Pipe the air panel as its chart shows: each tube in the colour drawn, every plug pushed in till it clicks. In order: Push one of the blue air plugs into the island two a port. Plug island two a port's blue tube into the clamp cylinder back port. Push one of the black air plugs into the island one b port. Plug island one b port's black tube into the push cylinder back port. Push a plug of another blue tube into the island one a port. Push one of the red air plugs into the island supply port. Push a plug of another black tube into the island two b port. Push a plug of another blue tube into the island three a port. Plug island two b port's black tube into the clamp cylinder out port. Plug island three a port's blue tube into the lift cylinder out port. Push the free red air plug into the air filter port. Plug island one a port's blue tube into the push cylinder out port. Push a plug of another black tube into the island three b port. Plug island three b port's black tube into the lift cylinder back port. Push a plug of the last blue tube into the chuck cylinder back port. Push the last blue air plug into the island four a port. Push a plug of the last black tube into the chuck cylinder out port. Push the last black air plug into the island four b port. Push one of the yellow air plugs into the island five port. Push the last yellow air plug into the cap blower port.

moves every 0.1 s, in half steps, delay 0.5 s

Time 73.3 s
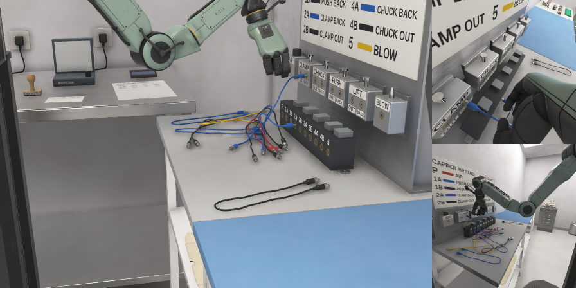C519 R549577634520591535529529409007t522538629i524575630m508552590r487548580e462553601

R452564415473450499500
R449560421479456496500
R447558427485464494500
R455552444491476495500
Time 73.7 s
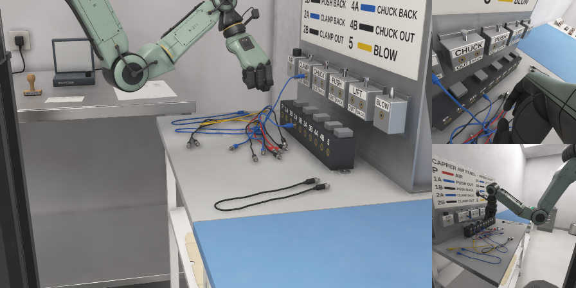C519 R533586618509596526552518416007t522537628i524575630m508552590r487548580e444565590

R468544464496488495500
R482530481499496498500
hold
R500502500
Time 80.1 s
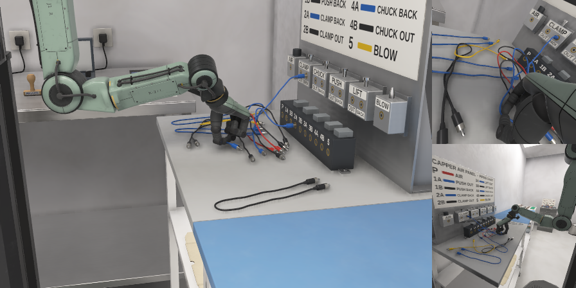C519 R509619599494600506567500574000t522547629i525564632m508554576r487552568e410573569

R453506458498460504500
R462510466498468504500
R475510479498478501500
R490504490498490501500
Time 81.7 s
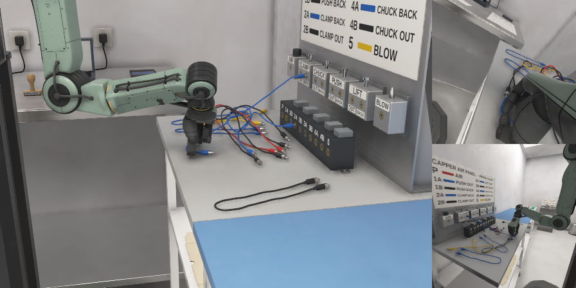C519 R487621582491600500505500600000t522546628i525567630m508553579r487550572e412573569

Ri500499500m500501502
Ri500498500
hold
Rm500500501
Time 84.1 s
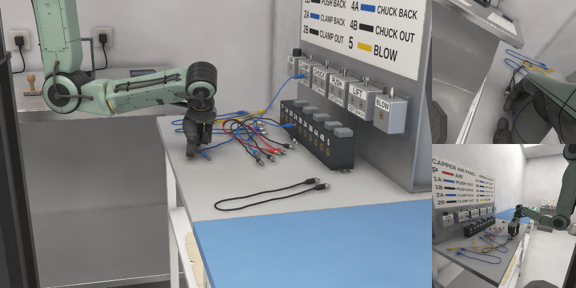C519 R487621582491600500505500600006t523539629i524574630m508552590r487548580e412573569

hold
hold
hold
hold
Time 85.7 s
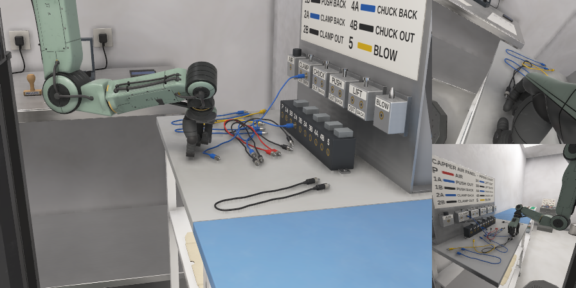C519 R487621582491600500505500600006t523539629i524574630m508552590r487548580e412573569

hold
hold
hold
hold
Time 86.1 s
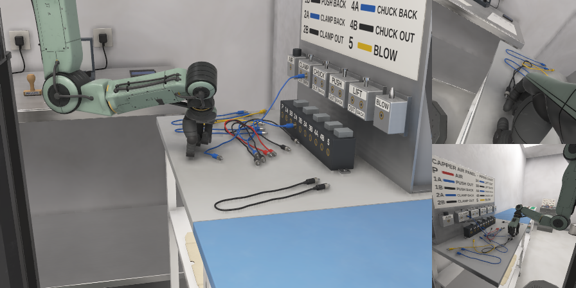C519 R487621582491600500505500600006t523539629i524574630m508552590r487548580e412573569

hold
hold
hold
hold
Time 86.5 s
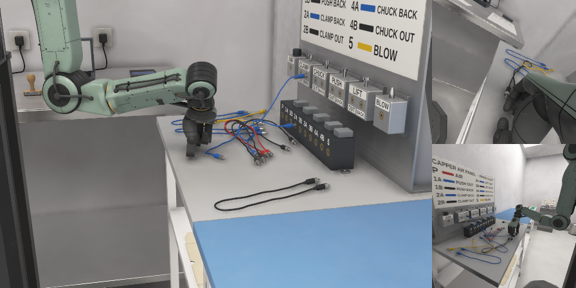C519 R487621582491600500505500600006t523539629i524574630m508552590r487548580e412573569

hold
hold
hold
hold
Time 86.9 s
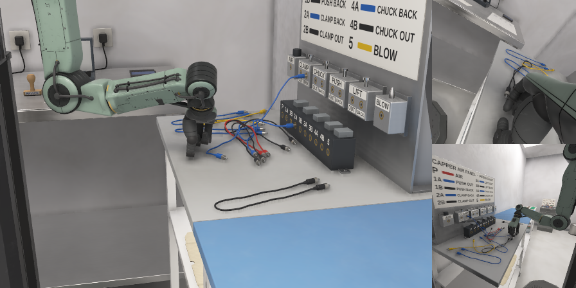C519 R487621582491600500505500600006t523539629i524574630m508552590r487548580e412573569

hold
hold
hold
hold
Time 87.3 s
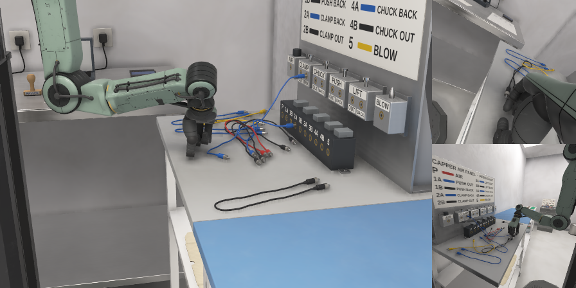C519 R487621582491600500505500600006t523539629i524574630m508552590r487548580e412573569

hold
hold
hold
hold
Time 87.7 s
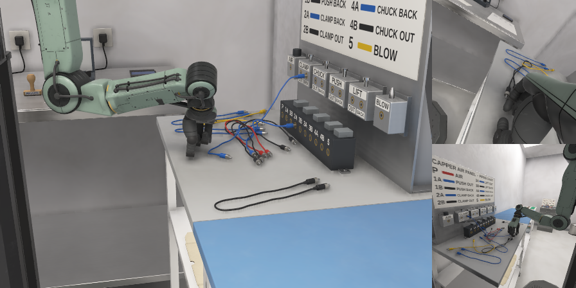C519 R487621582491600500505500600006t523539629i524574630m508552590r487548580e412573569

hold
hold
hold
hold
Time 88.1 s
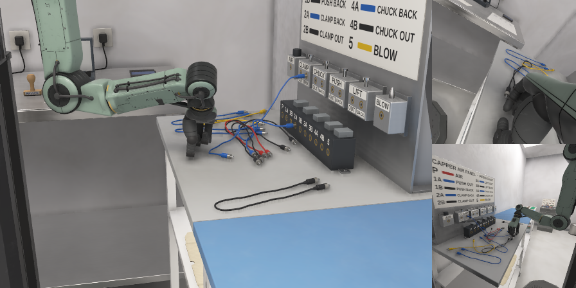C519 R487621582491600500505500600006t523539629i524574630m508552590r487548580e412573569

hold
hold
hold
hold
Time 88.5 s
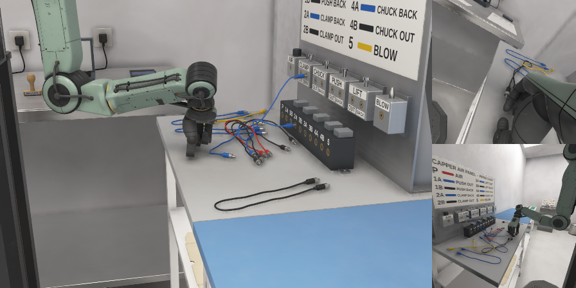C519 R487621582491600500505500600006t523539629i524574630m508552590r487548580e412573569

hold
hold
hold
hold
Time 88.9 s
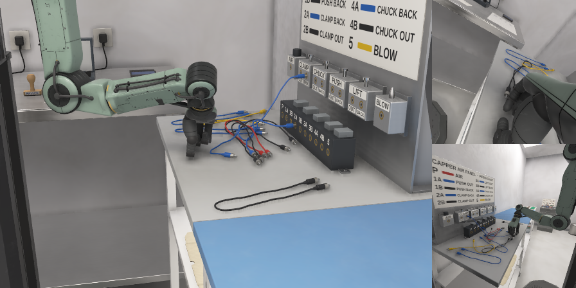C519 R487621582491600500505500600006t523539629i524574630m508552590r487548580e412573569

hold
hold
hold
hold
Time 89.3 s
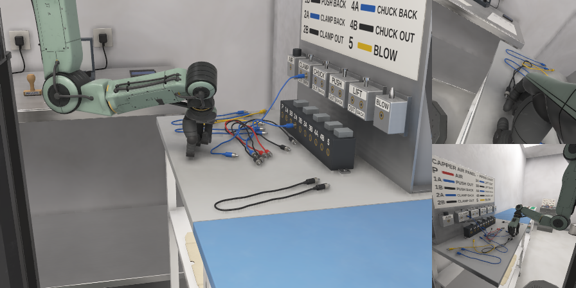C519 R487621582491600500505500600006t523539629i524574630m508552590r487548580e412573569

hold
hold
hold
hold
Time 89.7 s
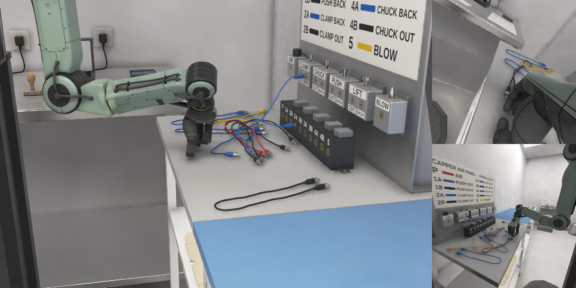C519 R487621582491600500505500600006t523539629i524574630m508552590r487548580e412573569

hold
hold
hold
R500482500t500497500i500502500
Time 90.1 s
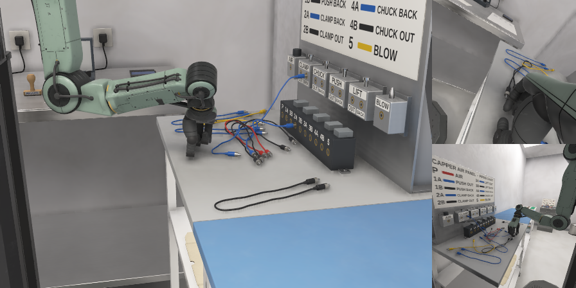C519 R487621582491600500505500600006t523539629i524574630m508552590r487548580e412573569

R501462502500502500500t499494500i499506500
R505450503500508497500t500490501i499509500
R511448507499516496500t500489501i499511500
R527454514498536501500t499489502i498511501
R542462523499556508500t499491503i499508503
R548474525500568510500i499505503
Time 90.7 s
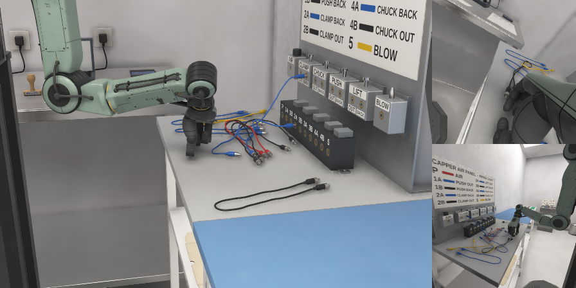C519 R487619582491600500505500600006t523538629i524575630m508552590r487548580e412573568

R548484525501576507500
R544490523501576504500
R539494523500570503500
R538496521501568502500
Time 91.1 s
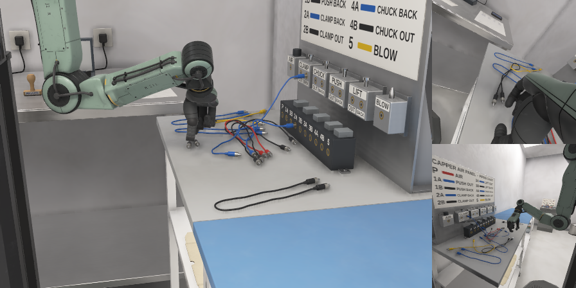C519 R490608584492600501521501598025t522526630i522587631m508552590r487548580e412573569

R538496521503564503500
R535496518503562503500
R534496516501560502500
R532496518501560502500
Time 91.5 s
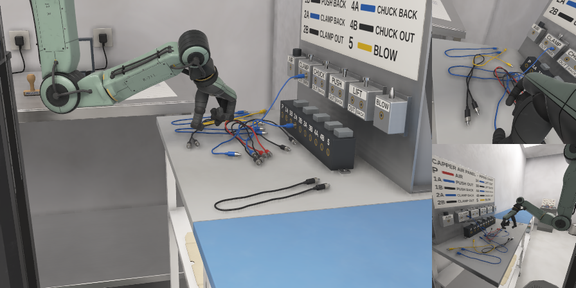C519 R500604590487599507568504573033t521520632i521592634m508552590r487548580e409573569

R531496519504560502500
R533498519504560502500
R533496519504560502500
R533494519503562500500
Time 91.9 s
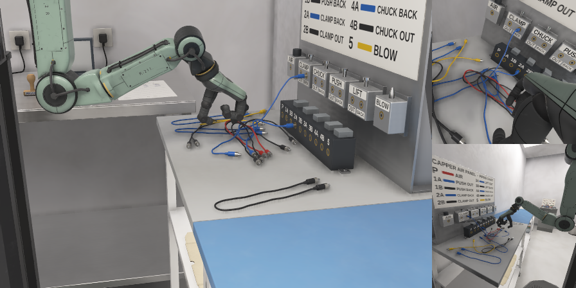C519 R508603595488598514595507532033t521520632i521592634m508552590r487548580e407573569

R535496521503564500500
R536496522506564501500
R537494524506568501500
R539494525504570499500
